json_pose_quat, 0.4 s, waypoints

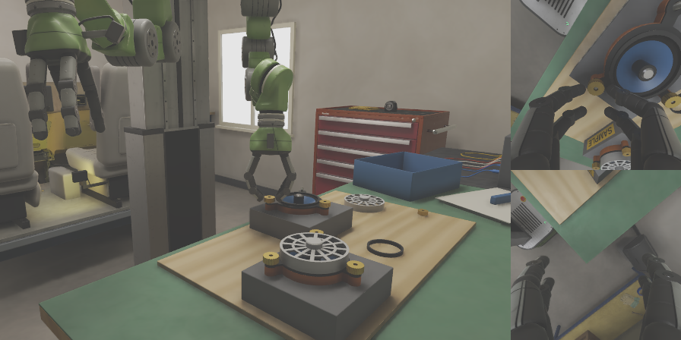R 357 -503 284, 15 2 -99, 78 -61 11, 126, tips 18 -74 147, 18 74 147, -18 74 147, -18 -74 147. L 389 -106 101, 11 -13 -99, 78 63 0, 28, tips 19 22 146, 18 -22 147, -18 -21 146, -18 21 146. Base. Camera 907 -726 351, -65 72 -23, 74 67 1
{"right": {"position": [0.357, -0.503, 0.284], "rotation": [0.023, 0.895, 0.440, 0.073], "gripper": 0.126, "thumb": [0.018, -0.074, 0.147], "index": [0.018, 0.074, 0.147], "middle": [-0.018, 0.074, 0.147], "ring": [-0.018, -0.074, 0.147]}, "left": {"position": [0.389, -0.106, 0.101], "rotation": [0.078, 0.428, 0.900, -0.037], "gripper": 0.028, "thumb": [0.019, 0.022, 0.146], "index": [0.018, -0.022, 0.147], "middle": [-0.018, -0.021, 0.146], "ring": [-0.018, 0.021, 0.146]}, "base": [0.000, 0.000, 0.000]}

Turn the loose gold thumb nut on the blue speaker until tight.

{"left": {"position": [0.394, -0.099, 0.101], "rotation": [0.085, 0.182, 0.980, -0.015], "middle": [-0.018, -0.022, 0.146], "ring": [-0.018, 0.022, 0.146]}}
